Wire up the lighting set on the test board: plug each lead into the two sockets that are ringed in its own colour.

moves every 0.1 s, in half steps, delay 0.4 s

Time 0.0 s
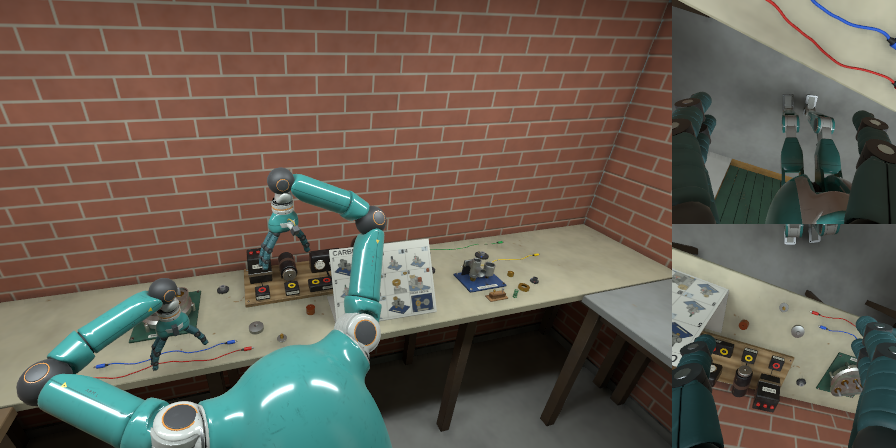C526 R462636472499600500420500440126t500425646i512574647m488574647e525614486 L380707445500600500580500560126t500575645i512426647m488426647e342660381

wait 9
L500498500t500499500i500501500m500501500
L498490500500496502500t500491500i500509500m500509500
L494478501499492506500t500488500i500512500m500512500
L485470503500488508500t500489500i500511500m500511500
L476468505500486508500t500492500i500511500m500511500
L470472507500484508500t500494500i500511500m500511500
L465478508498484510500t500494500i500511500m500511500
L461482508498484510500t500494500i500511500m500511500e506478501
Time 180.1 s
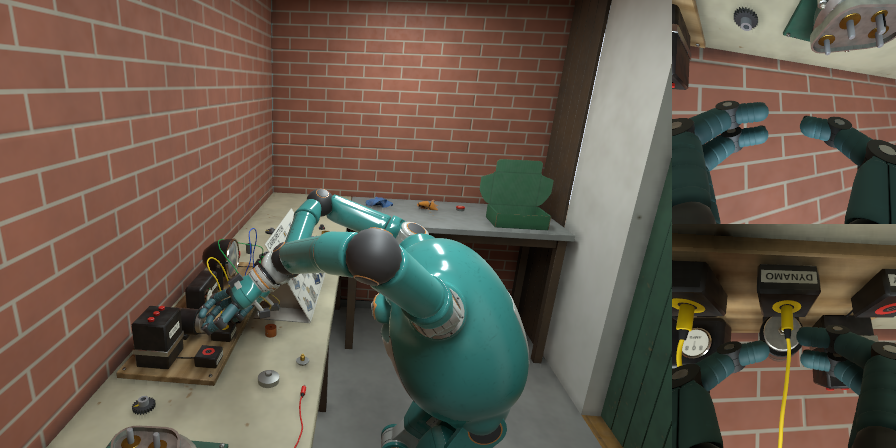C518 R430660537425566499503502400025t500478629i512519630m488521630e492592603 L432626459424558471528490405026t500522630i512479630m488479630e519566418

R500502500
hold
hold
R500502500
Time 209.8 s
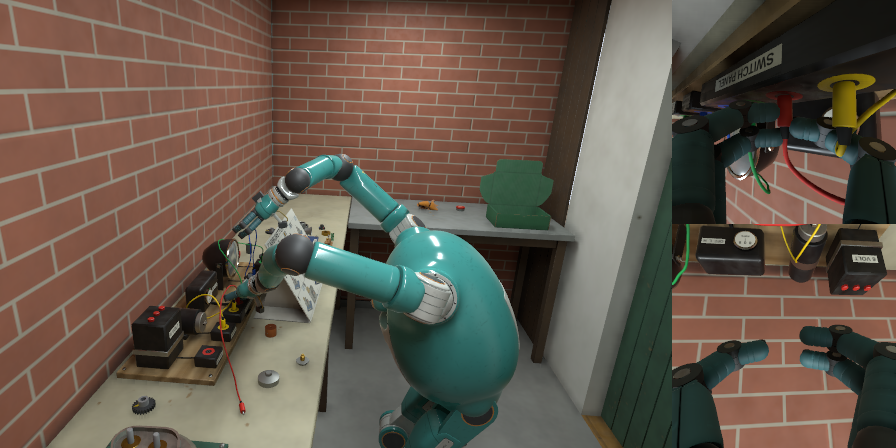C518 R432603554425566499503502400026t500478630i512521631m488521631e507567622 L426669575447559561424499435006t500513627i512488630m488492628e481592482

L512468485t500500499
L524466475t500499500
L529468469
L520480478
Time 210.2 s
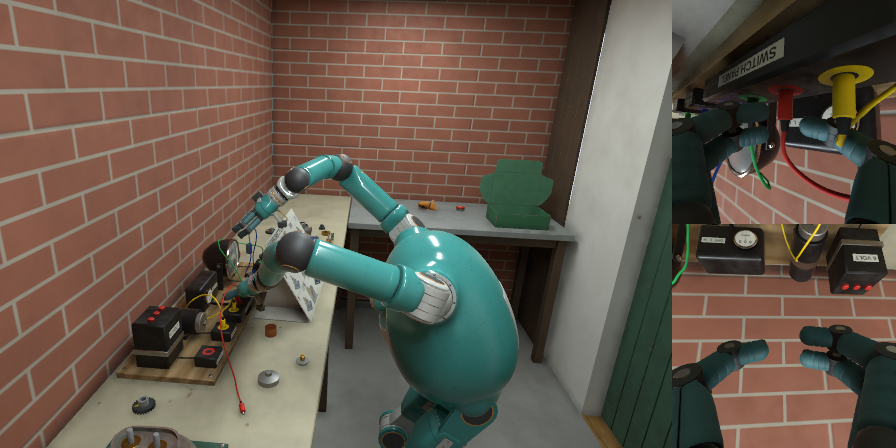C518 R432603554425566499503502400026t500478630i512521631m488521631e507567622 L427667574447559561424500435026t500523630i512479631m488479631e481590481

L507494491
hold
hold
hold
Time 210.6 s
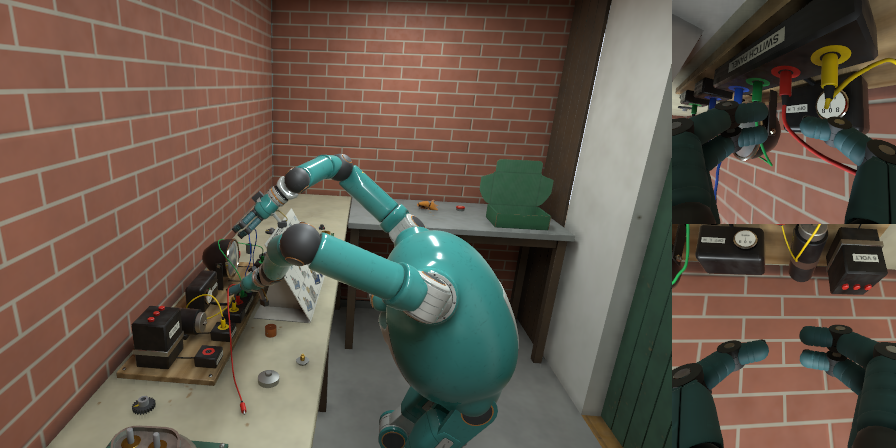C518 R432603554425566499503502400026t500478630i512521631m488521631e507567622 L432659568447559561424500435026t500522630i512479631m488479631e485582474

hold
hold
L519502472493486495500t500499500i500501500m500501500
L540504442489472491500t500496498i500503499m500503499
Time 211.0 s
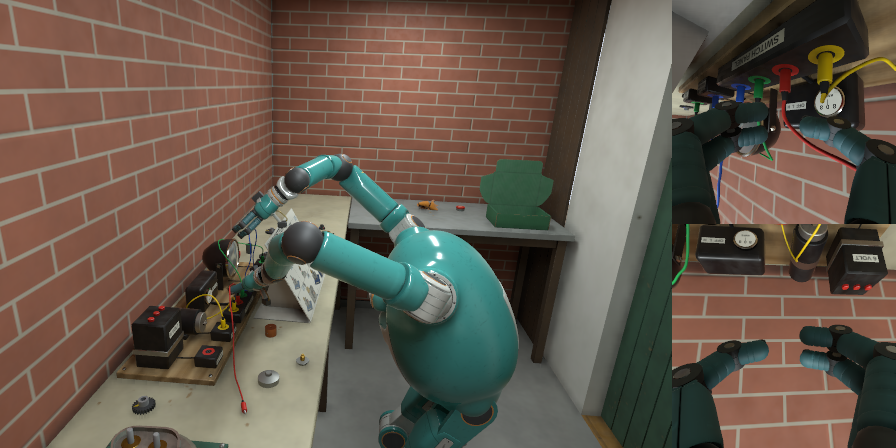C518 R432603554425566499503502400026t500478630i512521631m488521631e507567622 L432659568447559561424500435026t500522630i512479631m488479631e486582474

L549500429485466490500t500499499i500501499m500501499
L548504425485466488500t500497498i500503499m500503499
L544502425485468488500t500501501i500500501m500500501
L542502425485466488500m500500501
L539498430485466490500
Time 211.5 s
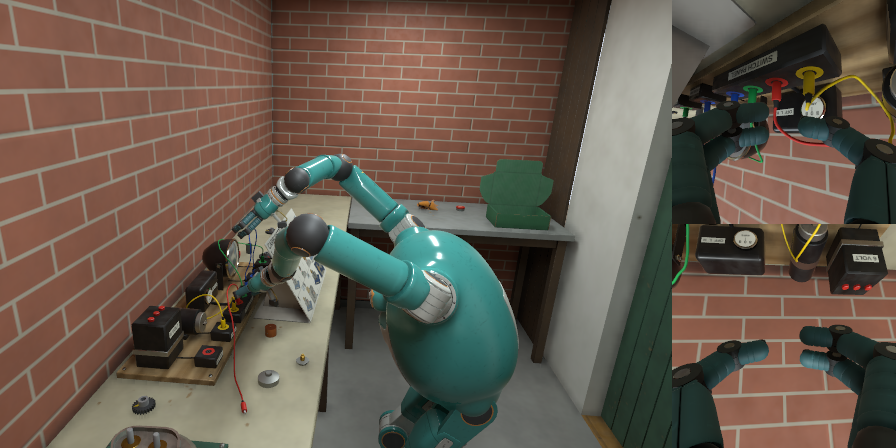C518 R432603554425566499503502400026t500478630i512521631m488521631e507567622 L438659557441565548436498423022t500520629i512481630m488480630e490574473

L535498432489462489500e524474496
L530498437518446484500e502516441
L524496439548428481500e494544402
L516496442565418483500
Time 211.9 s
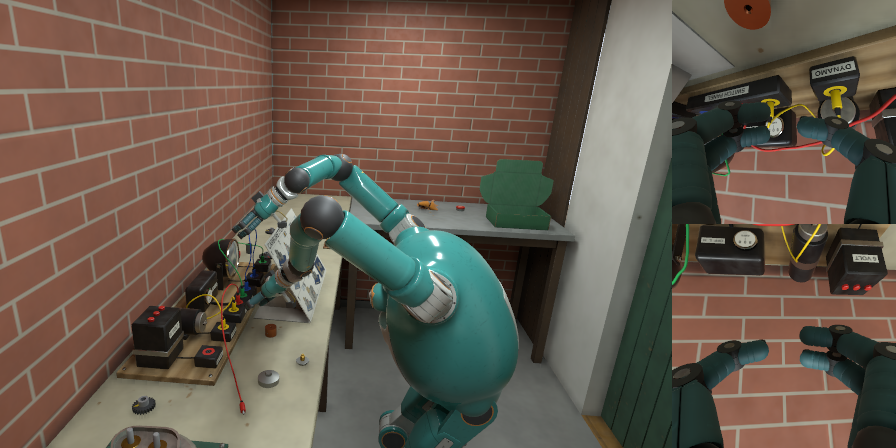C518 R432603554425566499503502400026t500478630i512521631m488521631e507567622 L447660541438574525456494410022t500520629i512481631m488481631e497565473

L513496450567418485500
L510494457567418485500
L506492461567416483500
L500494464567416483500e516526446
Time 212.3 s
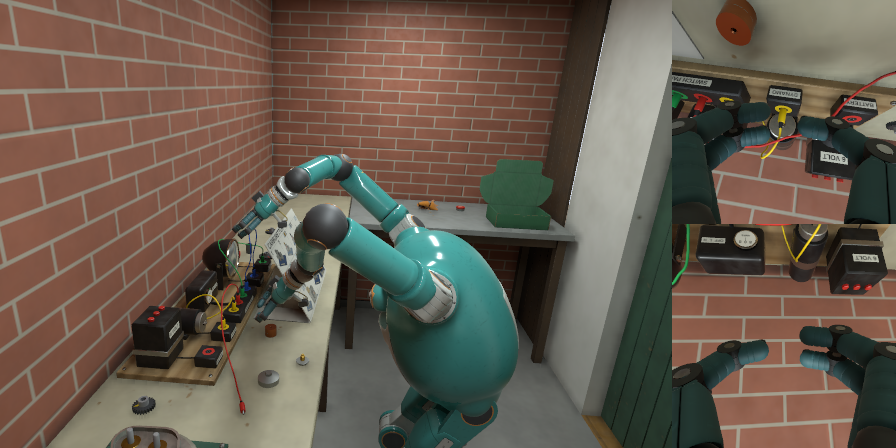C518 R432603554425566499503502400026t500478630i512521631m488521631e507567622 L452659527438577516505524403023t500520629i512481631m488481631e498571457

L497494468567418483500e518522456
L495494472567416485500
L493492475569416485500
L492492477569416485500
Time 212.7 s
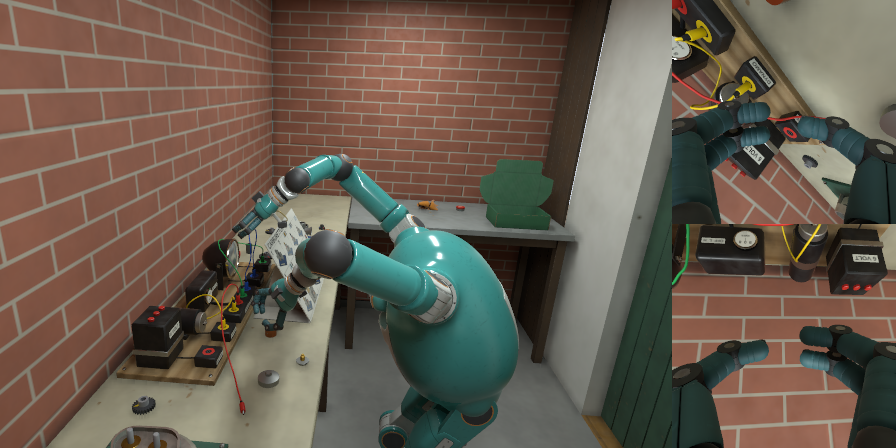C518 R432604554425566499503502400026t500478630i512521631m488521631e507567622 L454657519438577516560559446023t500520629i512481631m488481631e501578443

L488492479567416483500e511518475
L486494481567416483500e510512481
L486494485567418485500
L486494485567416485500
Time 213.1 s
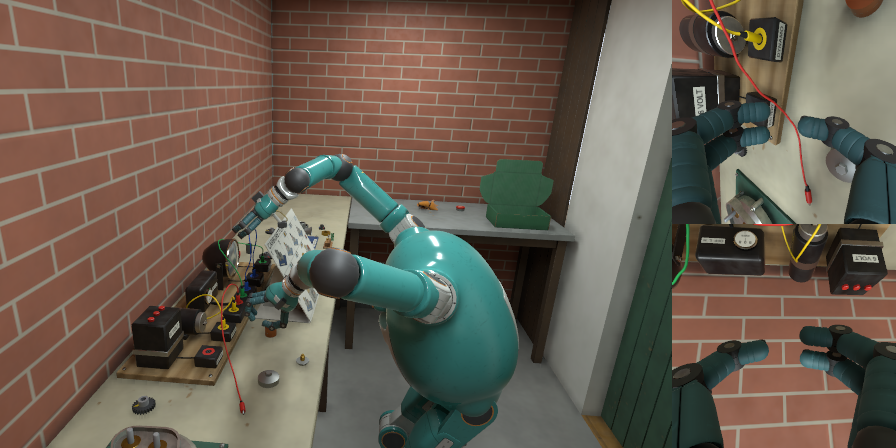C518 R432603554425566499503502400026t500478630i512521631m488521631e507567622 L453656514438577516579560513023t500520629i512481631m488481631e503583436

L486498483567416485500
L484498484569416485500e508512485
L486498485567418485500
L486498485567418483500
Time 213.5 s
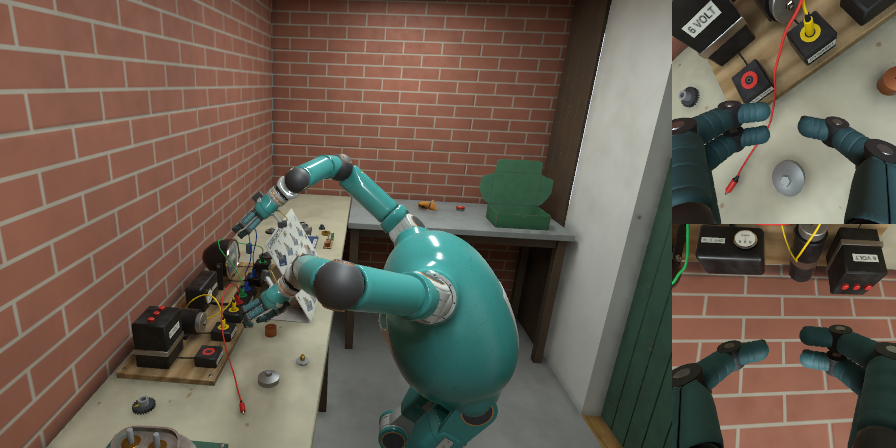C518 R432603554425566499503502400026t500478630i512521631m488521631e507567622 L450654510438577516554527579023t500520629i512481631m488481631e505586431

L488502483569416483500
L490504481567416485500
L492504479561420486500e507510491
L494506479534438482500
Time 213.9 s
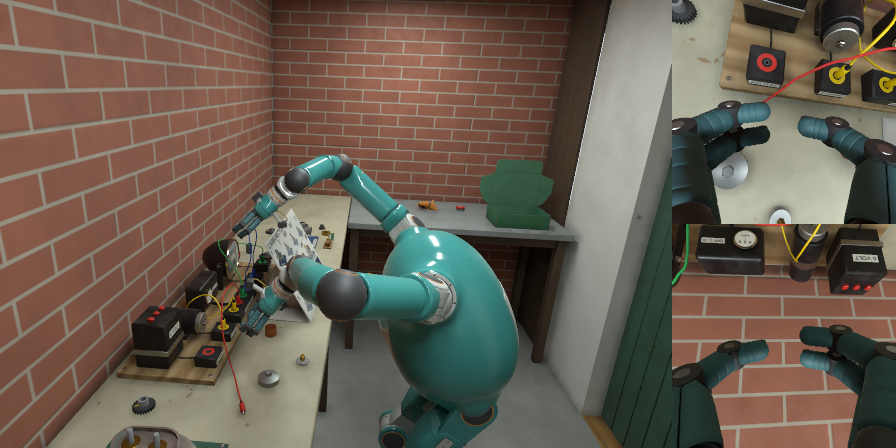C518 R432603554425566499503502400026t500478630i512521631m488521631e507567622 L446654506439577516488471595023t500520629i512481631m488481631e507591428

L496506480504460479500
L498508480490470479500
L498510476488472477500
L501512474488474477500
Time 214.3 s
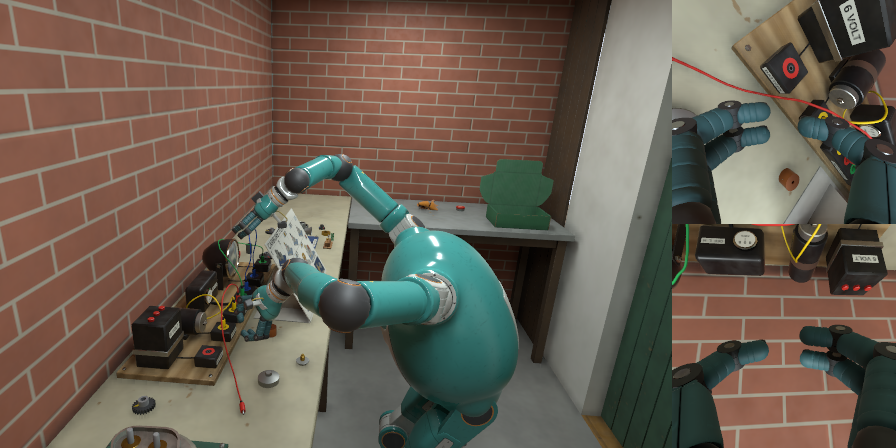C518 R432604554425566499503502400026t500478630i512521631m488521631e506568622 L444655501440579513438444556023t500520629i512481631m488481631e507593426

L503514474488474477500
L505516471486472477500
L505516471486472477500
L505516471488472477500
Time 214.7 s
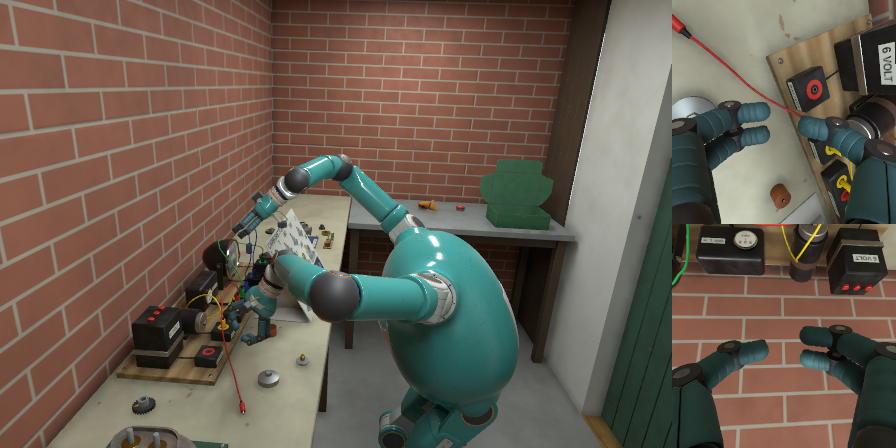C518 R432603554425566499503502400026t500478630i512521631m488521631e507567622 L444656497451587496422458546023t500520629i512481631m488481631e503592430

L507518471488472477500
L507520471488474477500e479500528
L507520473488474477500e479502528
L507518473488472477500e481500528
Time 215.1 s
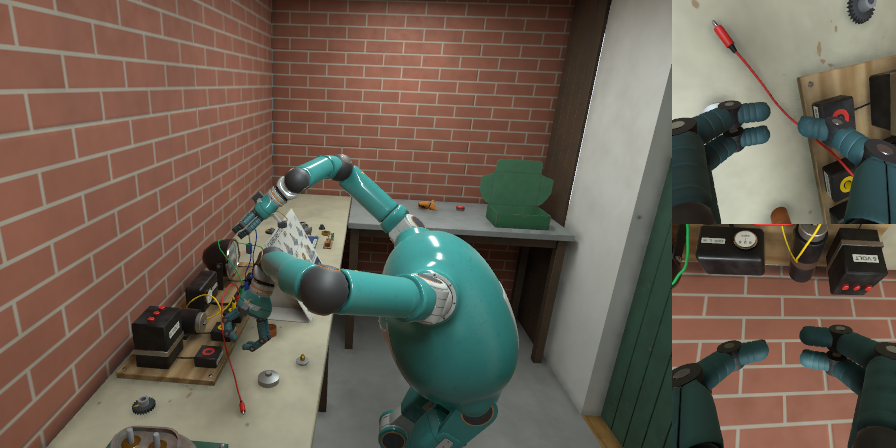C518 R432604554425566499503502400026t500478630i512521631m488521631e507567622 L445660490469593479408476531023t500520629i512481631m488481631e498591436

L507522473488472477500e479506528
L505520475488472479500e479508528
L508520477488474479500e477518527
L506520481488474477500e477522529
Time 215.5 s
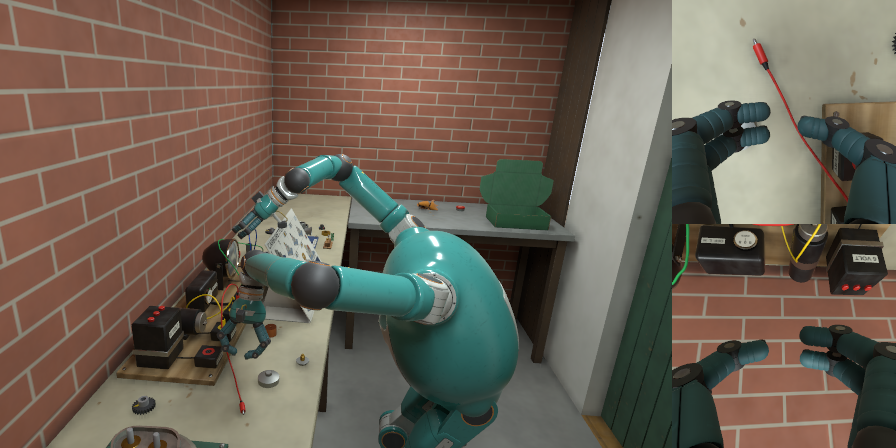C518 R432604554425566499503502400026t500478630i512521631m488521631e506568622 L448665483494593464401497510023t500520629i512481631m488481631e493592443

L504520483488474477500
L503518486488476481500
L505518487490480485500
L503518490493486489500
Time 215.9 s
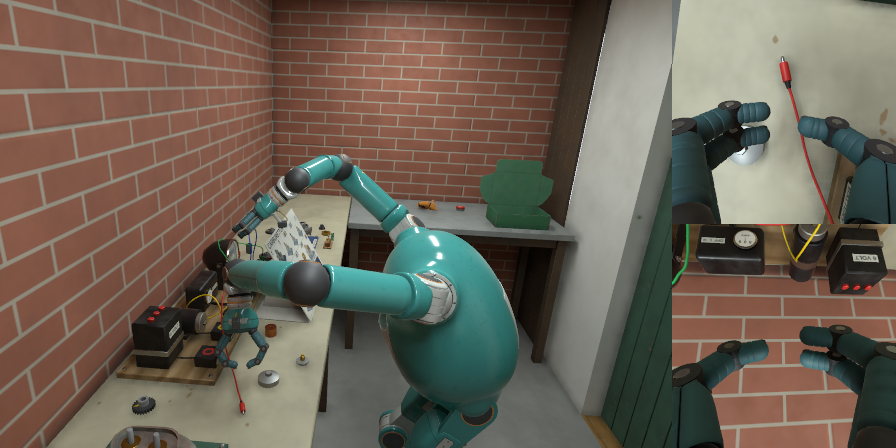C518 R432604554425566499503502400026t500478630i512521631m488521631e506568622 L450669478517589457401513489023t500520629i512481631m488481631e488595449

L501516494495490492500
L500510498498494496500
L500502500500498498500
hold
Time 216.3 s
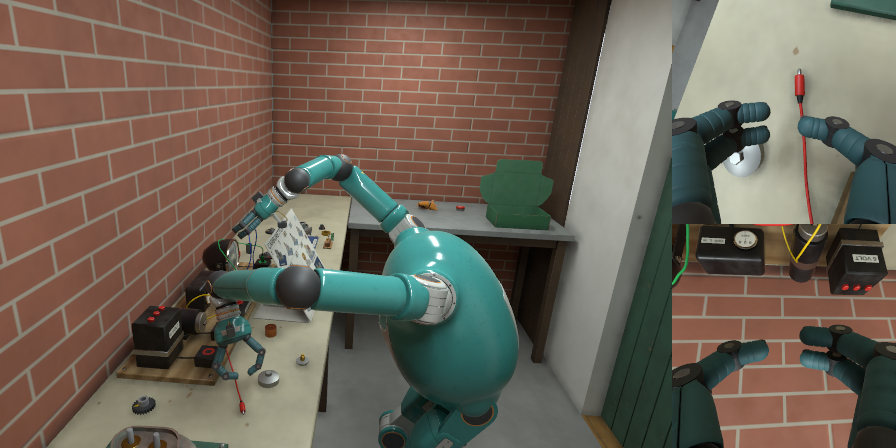C518 R432603554425566499503502400026t500478630i512521631m488521631e507568622 L451673475534582454407524473023t500520629i512481631m488481631e484600454

hold
L501512476
L501524454
L501538454
L503546468500502500500
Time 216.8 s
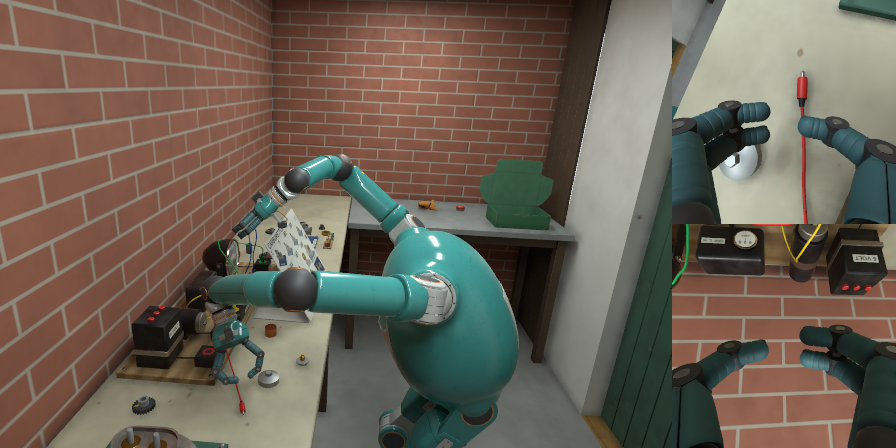C518 R432603554425566499503502400026t500478630i512521631m488521631e507568622 L451674474537581455408525471023t500520629i512481631m488481631e484601455

L502536482
L499520494
L500508500
L500504502
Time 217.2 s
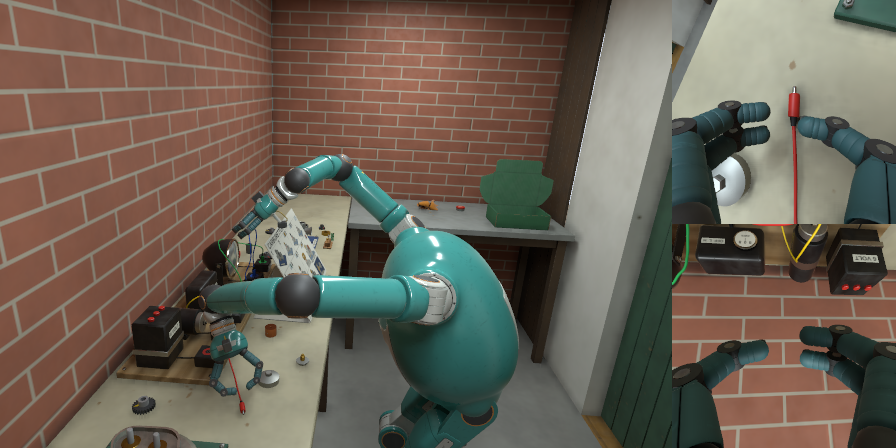C518 R432603554425566499503502400026t500478630i512521631m488521631e507568622 L451680467537581455408525471023t500520629i512481631m488481631e485605450

hold
hold
Lt500496500i500504500m500504500
Lt500495500i500505500m500505500
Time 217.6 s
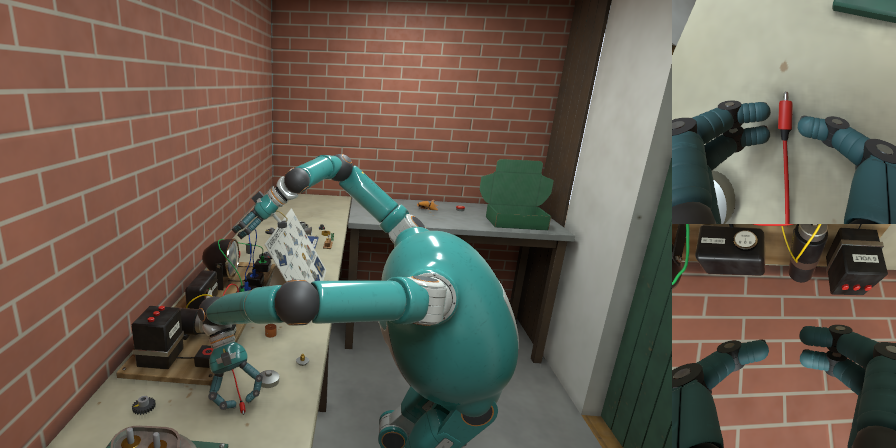C518 R432603554425566499503502400026t500478630i512521631m488521631e507568622 L451684465536581454408525472023t500520629i512481631m488481631e485606450

L500502500i500505500m500505500
Lt500497500i500505500m500505500
Lt500497500i500505500m500505500
Lt500497500i500505500m500505500
Lt500496500i500503500m500503500
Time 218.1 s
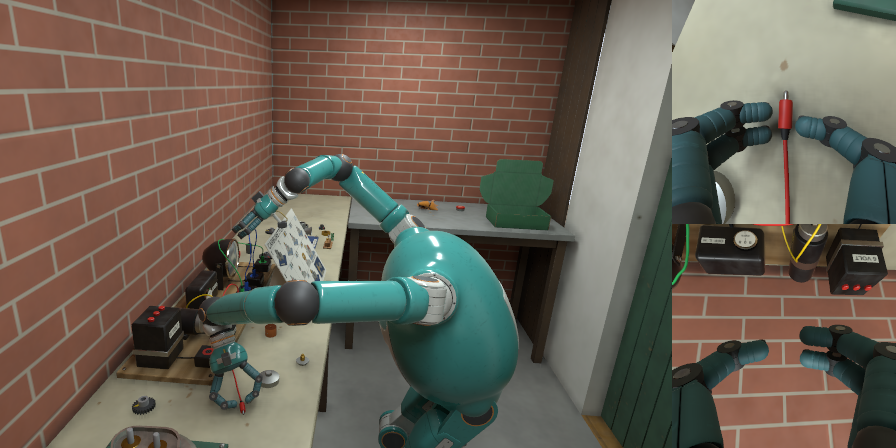C518 R432603554425566499503502400026t500478630i512521631m488521631e507568622 L451684465536581454408525472015t500517629i512484631m488484631e485606450

Lt500500499i500501499
Lt500499498i500502499m500503498
Lt500498498
Li500503499m500504498
